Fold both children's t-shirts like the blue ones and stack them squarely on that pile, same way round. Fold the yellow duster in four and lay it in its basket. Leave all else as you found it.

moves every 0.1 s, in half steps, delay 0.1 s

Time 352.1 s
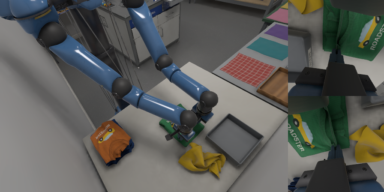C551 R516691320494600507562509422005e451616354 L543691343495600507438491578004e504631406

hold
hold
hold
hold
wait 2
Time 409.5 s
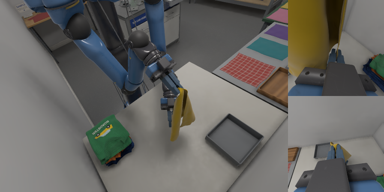C551 R512597324554550432422499438008e452641379 L505651317494538407400500506006e499650448

hold
hold
hold
hold
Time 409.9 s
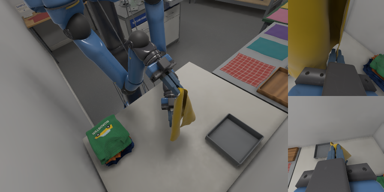C551 R512597324554550432422499438008e452641379 L505651317494538407400500506006e500650448

hold
hold
hold
L500500500
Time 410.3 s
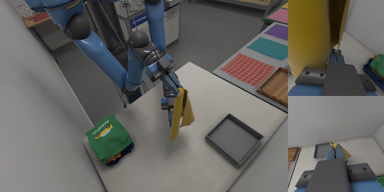C551 R512597324554550432422499438008e452641379 L505651317494538407400500506006e500650448

hold
hold
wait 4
R500500500501502498500 L499500502
R500500500502504496500 L499498511504502497500
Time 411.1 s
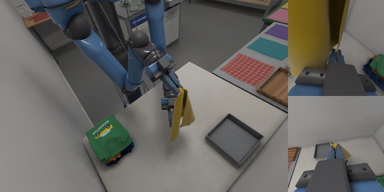C551 R512597324554550432422500438008e452641379 L505651317494538407400500506006e500650448

R500502500505506494500 L499496524505502494500
R497502501511510492500 L499494536507504490500
R497502501513514489500 L497492544509504487500
R498504499514516487500 L502492548510504485500
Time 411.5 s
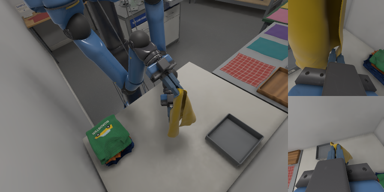C551 R512598324552551432418508443008e452641379 L505650323495542409401506509006e499651451

R498506499515518488500 L505492547510504485500
R498504499515518488500 L511492544511504483500
R498506499516518486500 L516490538511506483500
R496506498516518486500 L522490532513506484500
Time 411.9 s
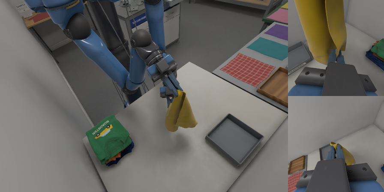C551 R511599324548554431413522456008e453640379 L507648334498549413402518513006e499651457

R496506498516516486500 L525490529513504484500
R499506497516516486500 L528490528511504483500
R499506497515518488500 L531492527511504483500
R496508498515518488500 L531490527513504484500
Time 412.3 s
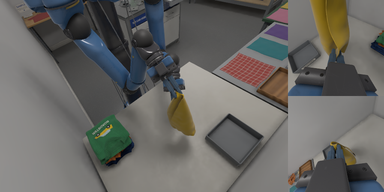C551 R511601323545557432411537472008e454640378 L513646340501557418406528519006e499652457

R496508500516518486500 L530488529513504484500
R496508498518518487500 L530490529511506483500
R497508496516516486500 L531490527511506483500
R496512498515516488500 L530490525513504484500
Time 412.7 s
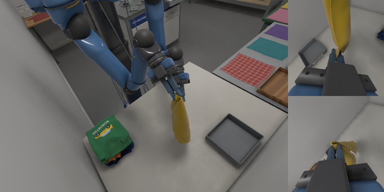C551 R510603323542561433413549490008e455639378 L520644347505563423411538525006e500651456

R498512499515518488500 L529488522513504484500
R498512499516518486500 L527488521511504483500
R498514499516518486500 L530488520511504483500
R496516498516518486500 L531488518511504483500
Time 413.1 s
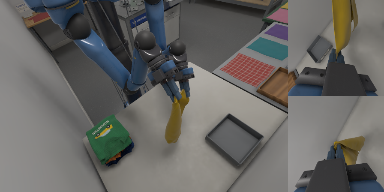C551 R510606322540565435419558508009e455639377 L527641351512569428418547532006e501651453

R496520498516516486500 L533486515511504483500
R498522499515516488500 L534486513513504484500
R498522499515518488500 L533486510513506484500
R498524499516518486500 L531484509511506483500
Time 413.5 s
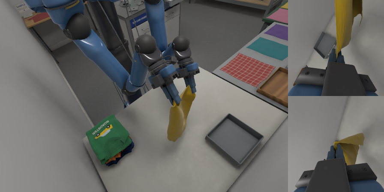C551 R509610322539569438427564525009e453640377 L534638355518573434425554539006e504650449

R498524499516516486500 L532484508511504483500
R498524499516516486500 L530486507511504483500
R496526498516518486500 L528486503511504483500
R498528499515518488500 L526486502511504483500
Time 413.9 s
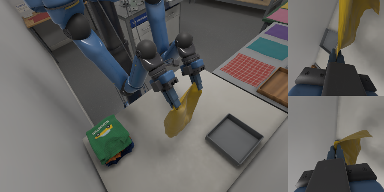C551 R509616322538572442440567543009e450641377 L541635356525576440434559547006e506649444

R498530499515518488500 L524486501513504484500
R498530499516518486500 L522486500513504484500
R496530498516516486500 L522486498510504485500
R496532498515516488500 L522488498510504485500
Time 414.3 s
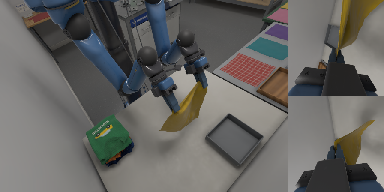C551 R509623322539575446454566559009e447643378 L547632356533577446444562554006e508647438

R496530498513516489500 L520488497510504485500
R496524498511512492500 L515490497508504489500
R496518498507508495500 L510492498504502493500
L506494501502500496500
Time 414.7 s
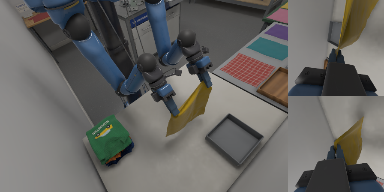C551 R509629322540577449465563569009e443645379 L550630354539577449452564560006e509645434

R496502498500502500500
hold
hold
R497500496
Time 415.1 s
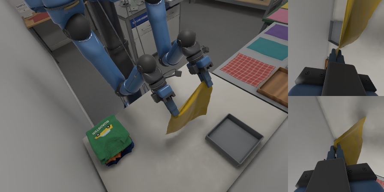C551 R509629322540577450467563570009e442645380 L550630354540577450452564560006e509645433

hold
hold
hold
hold
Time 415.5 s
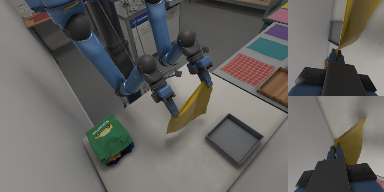C551 R509630322540577450467563570009e442645380 L550630354540577450452564560006e509645433

hold
hold
hold
R496500498
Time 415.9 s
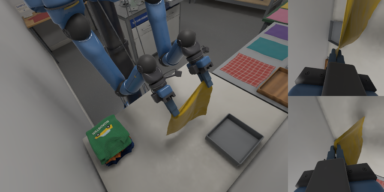C551 R509630322540577450467563570009e442645380 L550630354540577450452564560006e509645433

hold
hold
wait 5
R507504486 L510506489
R519510476 L518512478
